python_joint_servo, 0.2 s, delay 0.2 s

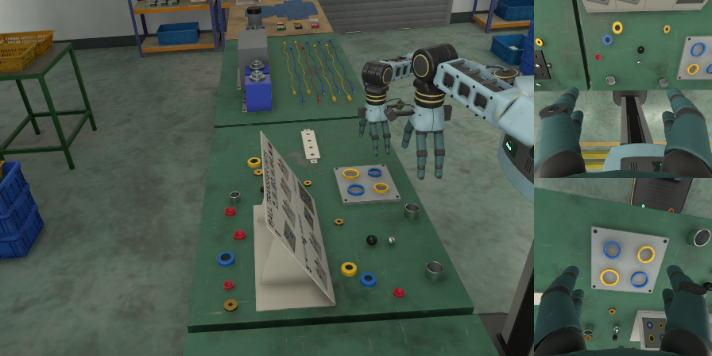R joints 82 71 -72 116 94 -98 -55, 419 -288 149, -1 5 -100, -16 98 6, 112, tips 19 -66 131, 19 66 131, -19 66 131, -19 -66 131. L joints 132 32 -100 99 -53 98 -24, 401 91 323, 0 0 -100, 0 -100 0, 112, tips 19 66 131, 19 -66 131, -19 -66 131, -19 66 131. Torso joints 686. Base. Camera 727 986 889, 2 -83 -56, -100 1 -6
right.servo_j([1.424, 1.244, -1.260, 2.018, 1.649, -1.715, -0.960])
right.gripper.move(0.112)
right.move_thumb(0.019, -0.066, 0.131)
right.move_index(0.019, 0.066, 0.131)
right.move_middle(-0.019, 0.066, 0.131)
right.move_ring(-0.019, -0.066, 0.131)
left.servo_j([2.304, 0.554, -1.740, 1.722, -0.927, 1.705, -0.412])
left.gripper.move(0.112)
left.move_thumb(0.019, 0.066, 0.131)
left.move_index(0.019, -0.066, 0.131)
left.move_middle(-0.019, -0.066, 0.131)
left.move_ring(-0.019, 0.066, 0.131)
torso.move(0.686)
base.move(0.000, 0.000, 0.000)

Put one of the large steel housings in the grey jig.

right.servo_j([1.517, 1.193, -1.358, 2.012, 1.622, -1.729, -0.973])
left.servo_j([2.303, 0.555, -1.741, 1.723, -0.927, 1.704, -0.412])
